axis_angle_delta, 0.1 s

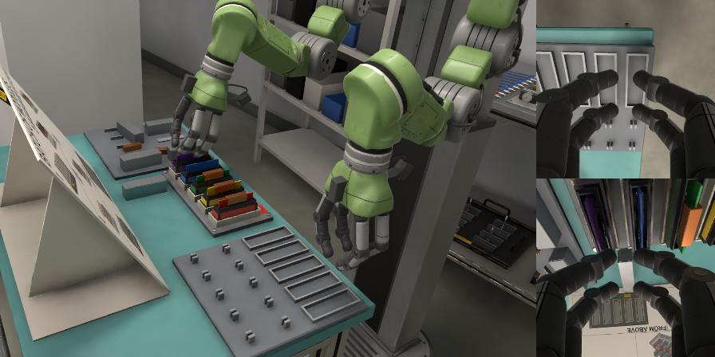R 518 -72 91, 36 -1 -93, 9 100 2, 15, tips 18 -16 147, 18 15 147, -18 15 146, -18 -15 147. L 453 328 95, 0 0 -100, 2 100 0, 13, tips 19 14 146, 18 -15 146, -18 -15 146, -18 15 146. Base. Camera 890 718 542, -51 -70 -51, -84 54 10

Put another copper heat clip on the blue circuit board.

right position: 0.8 -6.1 -0.1; rotation: -0.14 0.06 -0.99 5.1; gripper: 1.4; index: 0.0 0.0 -0.1; middle: 0.0 0.0 -0.1; ring: 0.0 0.0 0.0
left position: 0.0 -0.1 0.0; rotation: 1.00 0.05 0.06 0.1; gripper: 1.3; thumb: 0.0 0.0 0.0; index: 0.0 0.0 0.0; middle: 0.0 -0.1 0.0; ring: 0.0 0.0 0.0
base: 0.0 0.0 0.0
